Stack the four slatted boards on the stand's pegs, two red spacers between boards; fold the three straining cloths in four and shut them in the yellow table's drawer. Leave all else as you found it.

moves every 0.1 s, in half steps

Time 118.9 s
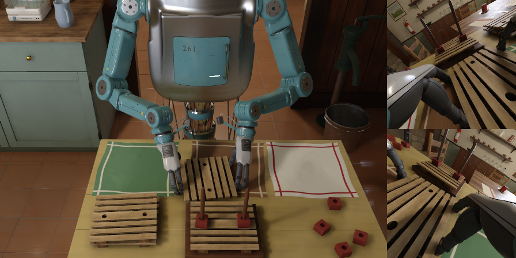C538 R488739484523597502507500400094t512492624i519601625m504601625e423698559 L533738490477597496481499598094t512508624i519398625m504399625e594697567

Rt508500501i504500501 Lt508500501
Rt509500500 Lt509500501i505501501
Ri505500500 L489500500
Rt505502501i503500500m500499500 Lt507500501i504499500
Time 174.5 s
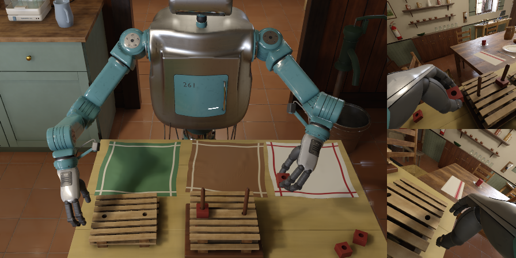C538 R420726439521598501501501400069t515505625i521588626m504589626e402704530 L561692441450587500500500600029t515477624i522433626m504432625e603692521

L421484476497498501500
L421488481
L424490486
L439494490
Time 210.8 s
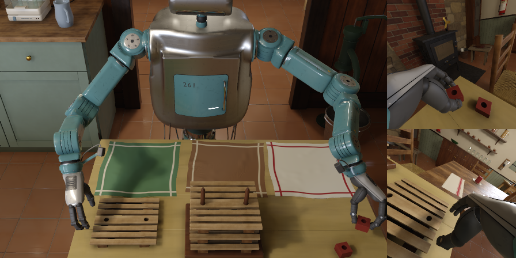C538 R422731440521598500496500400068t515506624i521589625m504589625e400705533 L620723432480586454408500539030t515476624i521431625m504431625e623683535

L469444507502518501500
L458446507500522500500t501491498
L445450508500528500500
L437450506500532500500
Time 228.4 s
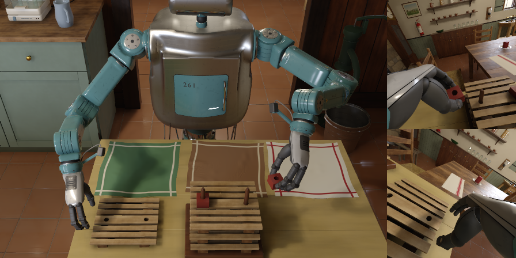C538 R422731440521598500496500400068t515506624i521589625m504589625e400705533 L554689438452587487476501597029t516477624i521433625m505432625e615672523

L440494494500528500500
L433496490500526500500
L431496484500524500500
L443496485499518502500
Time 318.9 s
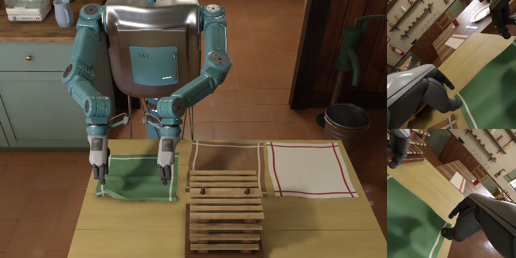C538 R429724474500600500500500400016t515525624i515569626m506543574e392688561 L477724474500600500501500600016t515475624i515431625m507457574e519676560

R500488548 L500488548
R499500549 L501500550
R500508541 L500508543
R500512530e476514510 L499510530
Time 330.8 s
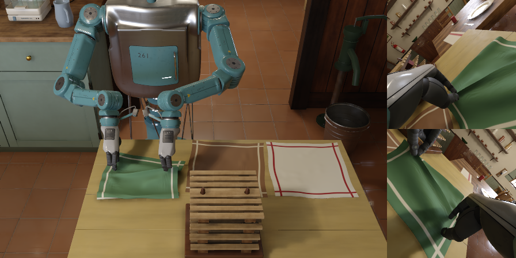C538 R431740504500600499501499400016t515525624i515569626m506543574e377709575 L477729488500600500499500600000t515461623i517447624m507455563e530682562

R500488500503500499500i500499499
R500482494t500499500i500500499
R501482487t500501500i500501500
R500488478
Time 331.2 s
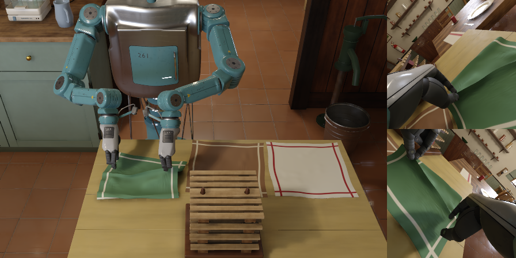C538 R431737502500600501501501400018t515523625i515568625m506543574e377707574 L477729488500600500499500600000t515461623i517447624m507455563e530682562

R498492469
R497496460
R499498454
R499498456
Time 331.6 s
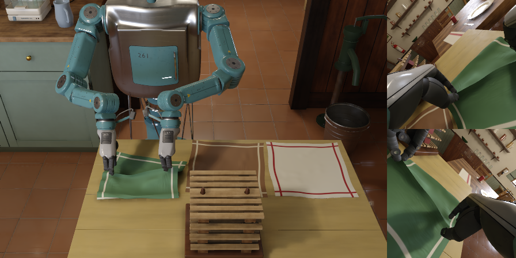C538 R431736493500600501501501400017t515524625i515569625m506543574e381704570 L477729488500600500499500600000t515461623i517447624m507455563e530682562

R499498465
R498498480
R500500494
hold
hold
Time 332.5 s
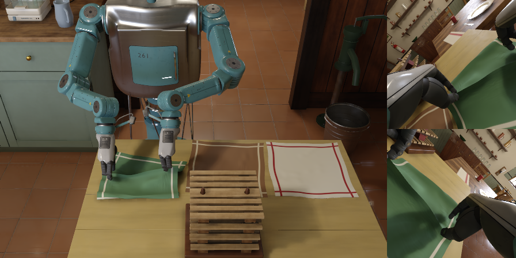C538 R430737489500600500499500400017t515524625i515569625m506543574e384702569 L477729488500600500499500600000t515461623i517447624m507455563e530682562

R496512498500508500500
R496508498500506500500
hold
hold
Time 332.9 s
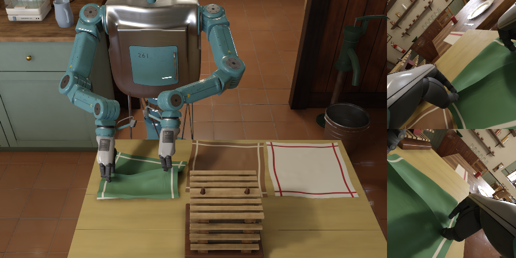C538 R429739489500600500493500400017t515524625i515569625m506543574e385703569 L477729488500600500499500600000t515461623i517447624m507455563e530682562

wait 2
R500502500
R500504500
R500506500
hold
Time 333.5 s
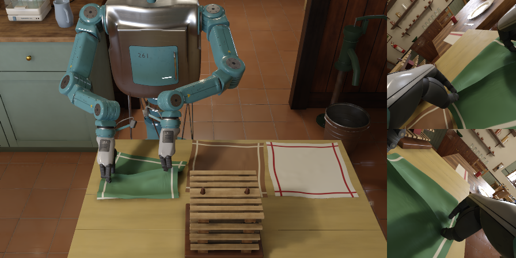C538 R429740489500600500493500400017t515524625i515569625m506543574e385703569 L477729488500600500499500600000t515461623i517447624m507455563e530682562

R500504500
R500504500
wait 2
Rt500503500i500497500
Rt500509498i501493498m500500499
Rt501516496i502486496m500500497
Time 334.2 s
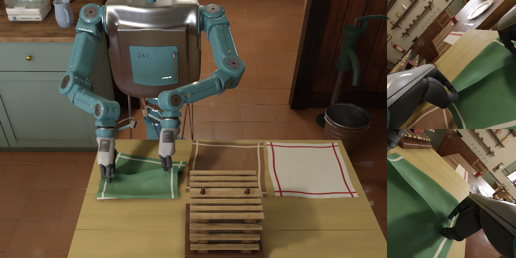C538 R429740489500600500493500400013t515527625i515566625m506543574e385703569 L477729488500600500499500600000t515461623i517447624m507455563e530682562

R500504500t502519494i503483494
R500504500i502488497m500500497
Rt501508498m500500497
Rm500500497
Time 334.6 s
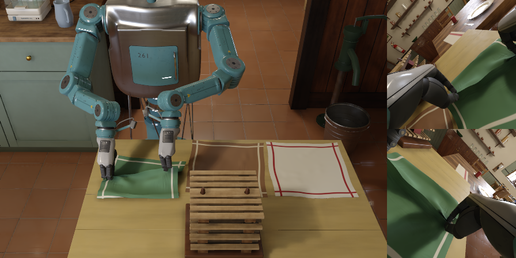C538 R429740489500600500493500400000t516540621i517555622m506543570e385703569 L477729488500600500499500600000t515461623i517447624m507455563e530682562

R500504500t501506499m500500497
R500506500t501502500i500498500m500500497
Rt500500501i499500501m500500497
Rt501505499i500495499m500500497
Rt502511496i502490496
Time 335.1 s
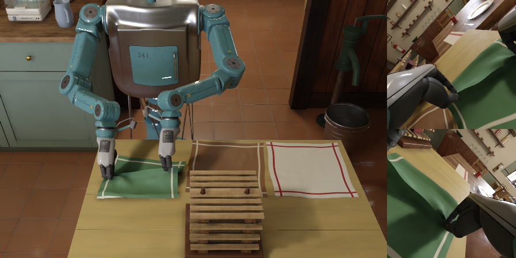C538 R429740489500600500493500400000t515539622i517555623m507544566e385703569 L477729488500600500499500600000t515461623i517447624m507455563e530682562

Rt502512496i502489496m500501498
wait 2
Rt502513496i502489496m500501499
hold
Rt502513495i502488495
hold
Rt501514495
hold
R500502500
R500494500
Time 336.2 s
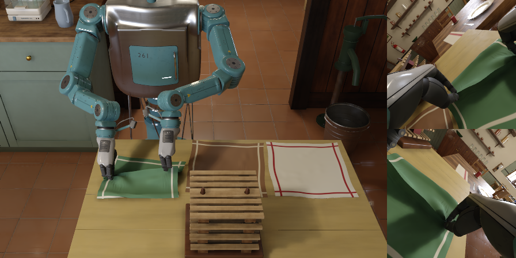C538 R429740489500600500493500400000t515540623i517554624m507545563e385703569 L477729488500600500499500600000t515461623i517447624m507455563e530682562

R498484499 L500498500
R496474498 L500496500
R496466498i502487495 L500496500
R498466499 L500494500
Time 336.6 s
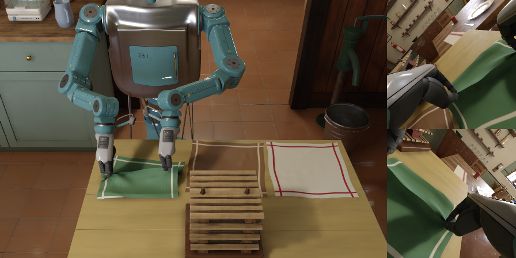C538 R429735488500600500493500400000t515540623i518554624m507545563e385702568 L477728488500600500499500600000t515461623i517447624m507455563e531681562

R500466500i501487495 L500490500
R500466500 L502488501
R499466502500496500500t502514494i501487495 L501484503
R499466502500494500500t502515494 L500478504
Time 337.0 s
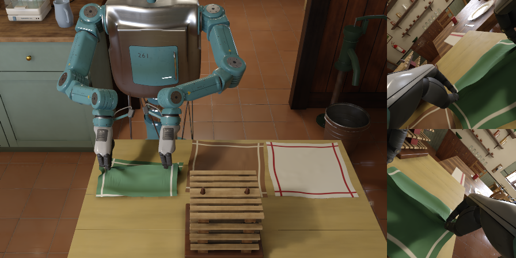C538 R429728489500600500494500400000t514540623i517553624m507545563e384699567 L477725488500600500499500600000t515461623i517447624m507455563e531680562

R498466504500494500500 L500474504
R500466504500494500500 L500472506
R500468504500492500500t502516494i501487494 L501470509
R500468504500494500500 L501470509
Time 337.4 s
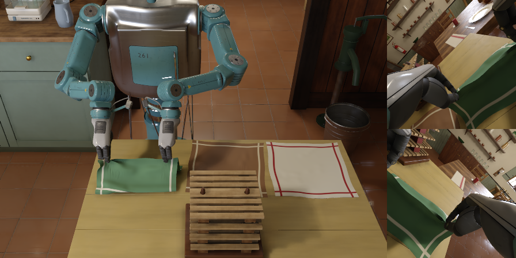C538 R429720489500600500499500400000t515540623i517552624m507545563e383696566 L477719490500600500499500600000t515461623i517447624m507455563e532678562

R500468506500496500500 L501470509
R499468508 L501472509
R500470511 L500474511
R501472513 L501474513
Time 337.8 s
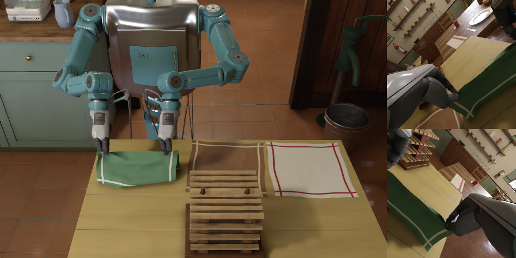C538 R428713491500600500501500400000t514540623i517552624m507545563e382694565 L477713492500600500499500600000t515461623i517447624m507455563e534675562

R500472515 L501472518
R499472519 L501472520
R499478519 L499476517
R499486513 L499484513
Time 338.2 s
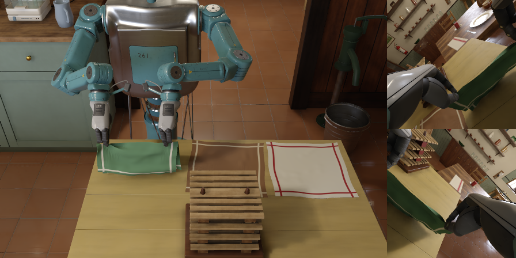C538 R428708495500600500501500400000t514540623i517552624m507545563e381693564 L477707496500600500499500600000t515461623i517447624m507455563e536673562

R500492506 L501490507
R501496503 L501496503e506492500
Re496494498
hold
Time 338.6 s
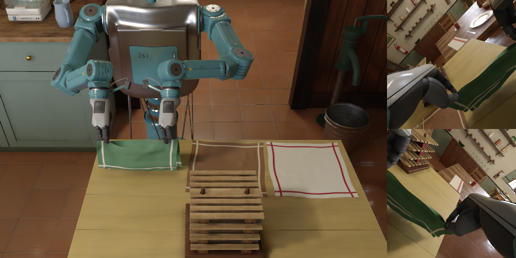C538 R429707496500600500501500400000t514540623i517552624m507545563e381693564 L477706497500600500499500600000t515461623i517447624m507455563e537672562

hold
hold
hold
hold
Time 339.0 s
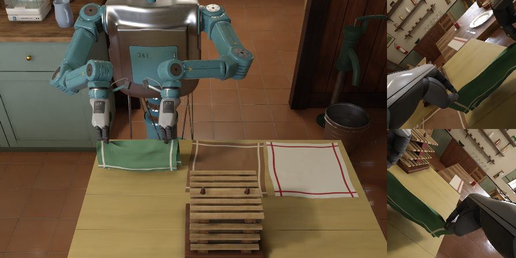C538 R428707496500600500501500400000t514540623i517552624m507545563e380692564 L477706497500600500499500600000t515461623i517447624m507455563e536672562

hold
hold
hold
hold
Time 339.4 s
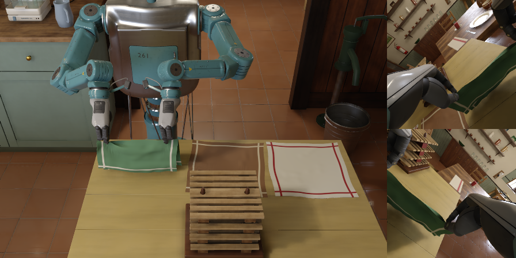C538 R428707496500600500501500400000t514540623i517552624m507545563e380692564 L477706497500600500499500600000t515461623i517447624m507455563e536672562

hold
hold
hold
hold
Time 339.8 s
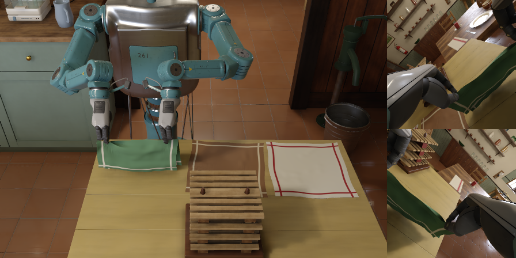C538 R429707496500600500501500400000t514540623i517552624m507545563e380692564 L477706497500600500499500600000t515461623i517447624m507455563e536672562

R499500508 L500500506
R499498517 L500500515
R498498525 L501500524
R499498530 L500500530
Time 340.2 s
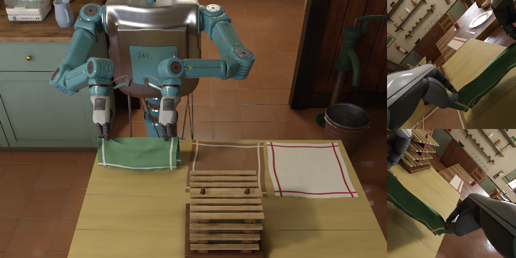C538 R428706500500600500501500400000t514540623i517552624m507545563e379693565 L477706500500600500498500600000t515461623i517447624m507455563e538673562

R500500532 L499500534
R499498534 L499500534
R499498534 L500500532
R499500534 L500500532
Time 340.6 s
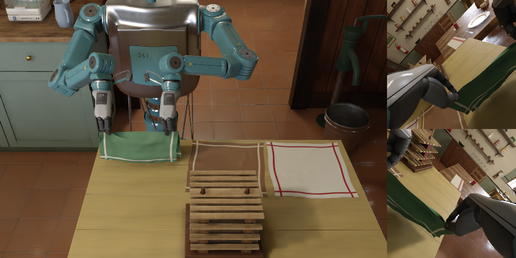C538 R428706507500600500501500400000t514540623i517552624m507545563e377696567 L477706507500600500498500600000t515461623i517447624m507455563e541674564

R500500532 L499500534
R500500532 L501500535500500500500
R499500534 L500500532
R499500534 L500500532
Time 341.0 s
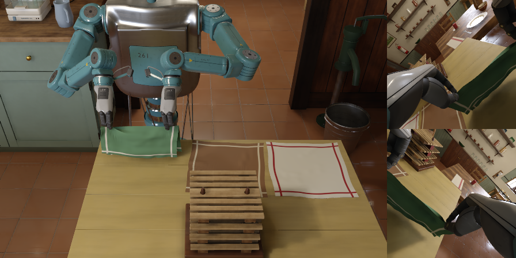C538 R428706515500600500501500400000t514540623i517552624m507545563e375698569 L477706515500600500499500600000t515461623i517447624m507455563e544675565

R499500534 L499500534
R500500537e481496503 L500500537e511498505
R498502540e473486502 L500500541e511498505
R498502542e473486502 L500502543e509502504
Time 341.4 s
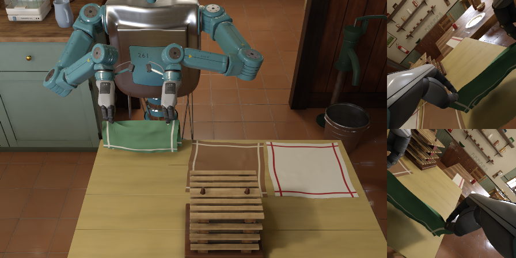C538 R428706523500600500501500400000t514540623i517552624m507545563e371698570 L477706524500600500499500600000t515461623i517447624m507455563e546675566

R500502543e475486503 L500504543e507504505
R500504541502498501500e475484503 L500506543
R499504539e478484502 L498506540
R500506537e480484502 L498506536
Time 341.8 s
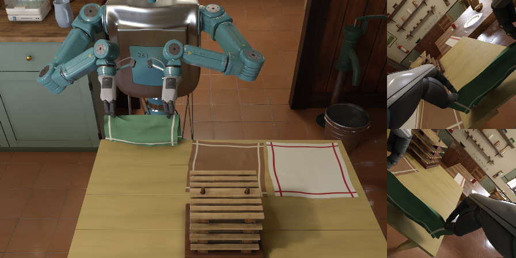C538 R428707531500600500502500400000t514540623i517552624m507545563e366695571 L477707532500600500499500600000t515461623i517447624m507455563e547676567

R500508532e482488501 L500506530
R499506523e487492501 L501506524
R499508513e490492502 L500510515
R500512504e490490502 L498512504
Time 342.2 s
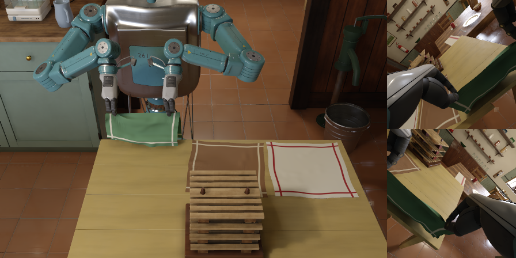C538 R428709537500600500502500400000t514540623i517552624m507545563e362693571 L477709537500600500499500600000t515461623i517447624m507455563e548678567

R499520491e488490502 L500518489
R498524478e490496502 L501524477
R501522470503500499500e497500501 L501524470502500501500
R501520470504500500500 L501520470504500500500
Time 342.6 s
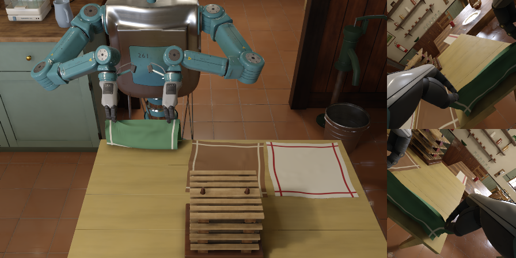C538 R428713533500600501502501400000t514540623i517552624m507545563e361692572 L477713533500600501499499600000t515461623i517447624m507455563e548680568

R501518470506500500500 L501518472506500500500
R499518471506500500500 L499518471508500501500
R501518472507500499500 L499520471508500501500
R500520474507500499500 L501520472506500500500
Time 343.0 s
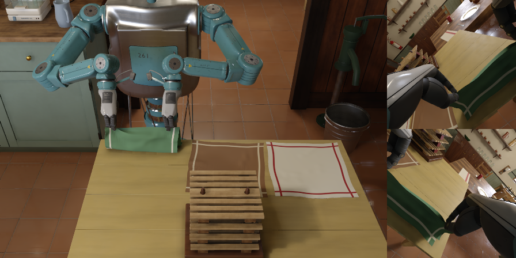C538 R428718526500600507502507400000t514540623i517552624m507545563e362693571 L477718526500600507499493600000t515461623i517447624m507455563e547681567

R500522474506500500500 L502522475506500500500
R500524474506500500500 L500522474506500500500
R500524474506500500500 L500524474506500500500
R500524474506500500500 L499524476506500500500
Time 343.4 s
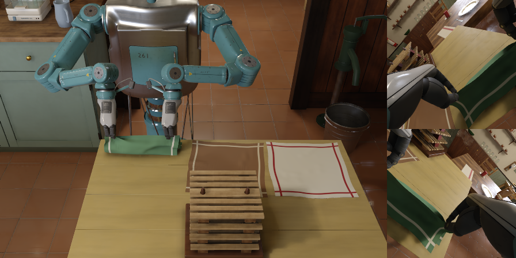C538 R428723520499599513502513401000t514540623i517552624m507545563e364693570 L477723521500599513499487599000t515461623i517447624m507455563e545682567

R501524477506500500500 L501524477506500500500
R501524477507500499500 L502524475508500501500
R499524476509500499500 L502524475508500501500
R500524474508500501500 L500524474507500499500
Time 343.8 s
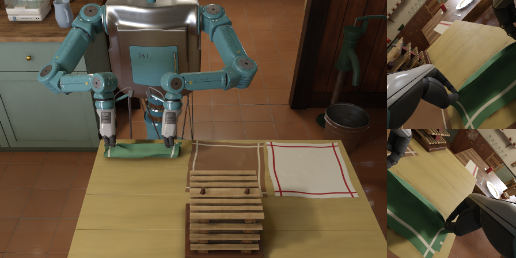C538 R428728516500598518502518402000t514540623i517552624m507545563e367694569 L477728516499598518499482598000t515461623i517447624m507455563e542684566

R500524474506500500500 L500524474507500499500
R502524475507500499500 L499524476508500501500
R499524476509500499500 L502524475508500501500
R500522474508500501500 L502522475508500501500
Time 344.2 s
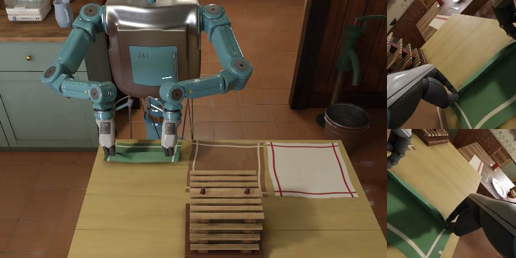C538 R428733510499597525502525403000t514540623i517552624m507545563e371694568 L477734510500597525499475597000t515461623i517447624m507455563e537685565

R501520472508500501500 L500520474509500499500
R501520472509500499500 L499520471509500499500
R499518471509500499500 L501518470506500500500
R501516472506500500500 L501516472506500500500
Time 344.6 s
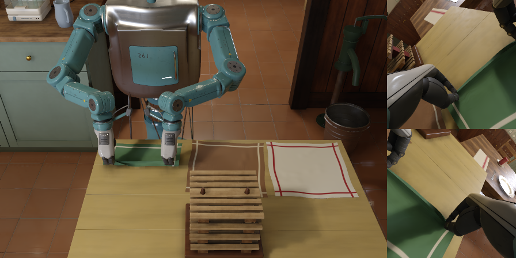C538 R428738504499595532502532405000t514540623i517552624m507545563e377693565 L477738504500595532499468595000t515461623i517447624m507455563e531685564

R500512478504500500500 L500512478506500500500
R499508487504502500500 L500506485504500500500
R501502492 L501502492
hold
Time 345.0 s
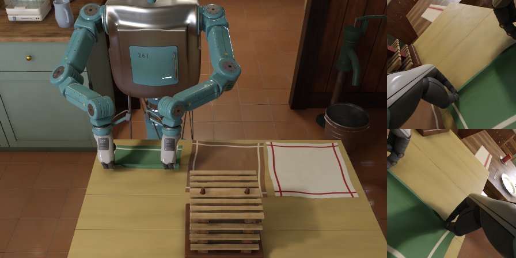C538 R428739501500594535501535406000t514540623i517552624m507545563e381692564 L477739502500594535499465594000t515461623i517447624m507455563e527684562

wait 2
Lt504474489
Rt502509496i501493497m500500502 Lt503482493i503515493m500500502
Rt501498499i499504500m500498507 L500498500t501497499i500500499m500500504
Rt501490501i499511502m500499507 Lt500509501i498490501m500502508
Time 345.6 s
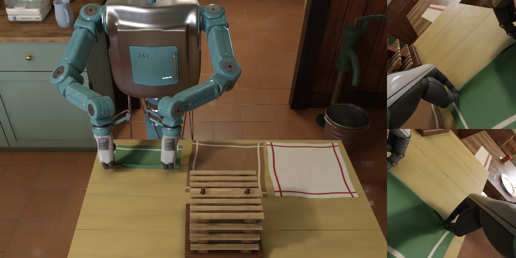C538 R428739501500594535501535406000t514539623i517553624m507545565e381692564 L477739502500594534499466594000t516461623i518446624m507455565e527684562

Rt501489502i498513502m500499508 Lt499511501i496488501m499501509
R500498500t501491501 Li497489502m500502505
Rt500496500i499505500m499499503 Li499495501m500500502
Ri500503500m499500502 Lt500501500m500499502
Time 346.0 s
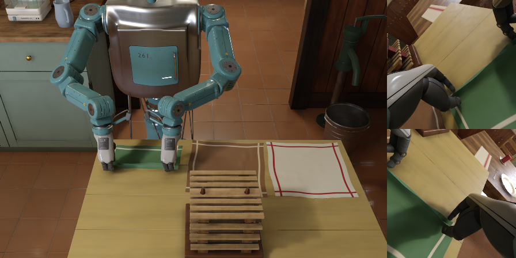C538 R428739501500594534501534406009t515529624i515563625m507544573e381692564 L477739502500594534499466594009t515471624i515436625m506457573e527684562

Rt500499500i500504500 Lt500502500i500496500m500499502
Rt500497500i500506500m500500501 L498500499t500503500i500495500
R499496497t500497500i499507500 L499498497i500494500
R500490496t500497500i499507501 L500492496t500503500i500494501e501488498
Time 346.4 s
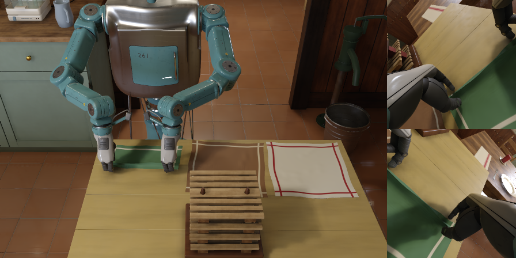C538 R428738501500594534501534406013t515527624i516567625m506544574e381691564 L477738502500594534499466594013t515473624i515434625m507456574e527684562

R502486496i499503500 L500484496
R502476496i500499500 L502476494i499500500
R500468494 L500468494
R499464493i500498500 L500464494i500502500
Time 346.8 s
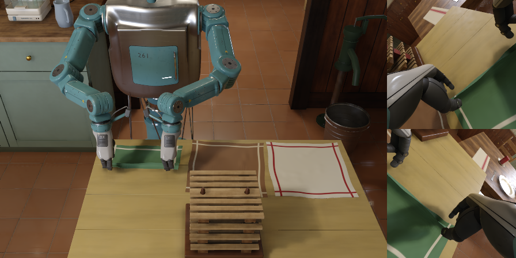C538 R428733500500594534501534406017t515525624i515570625m506543575e382689562 L477733500500594534499466594017t515475624i515430625m507456574e526681561

R500464494 L500464496
R501468498 L499468497
R500474500 L500476500
R500486500 L500486500
